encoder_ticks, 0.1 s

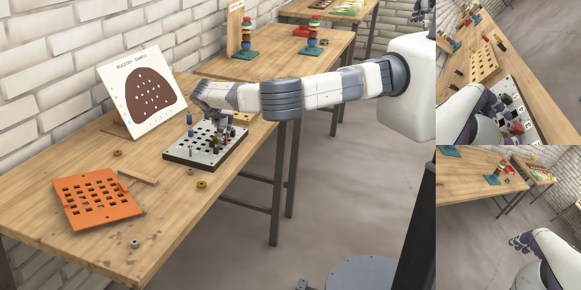R joints 118 74 -73 128 -94 113 -106, 398 -340 328, 0 0 -100, 88 -48 0, 96, tips 15 -12 123, 21 106 124, 4 106 125, -13 107 122, -28 104 102. L joints 66 104 -83 99 133 -57 -75, 371 512 50, 2 -2 -100, -61 79 -3, 13, tips 15 -27 125, 15 -67 126, 7 -43 70, -10 -41 63, -22 -40 57. Torso joints 656. Base. Camera -732 1107 726, 77 -40 -49, -46 -89 0
3393,2895,1216,3508,974,3337,847,96,15,-12,123,21,106,124,4,106,125,-13,107,122,-28,104,102,2797,3234,1104,3173,3557,1404,1190,13,15,-27,125,15,-67,126,7,-43,70,-10,-41,63,-22,-40,57,656,0,0,2048

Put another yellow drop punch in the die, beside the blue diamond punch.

3394,2896,1216,3509,974,3337,848,96,15,-12,123,21,106,124,4,106,125,-13,107,122,-28,104,102,2800,3239,1118,3177,3553,1390,1203,13,15,-27,125,15,-68,126,6,-43,72,-10,-41,64,-21,-40,58,656,0,0,2048
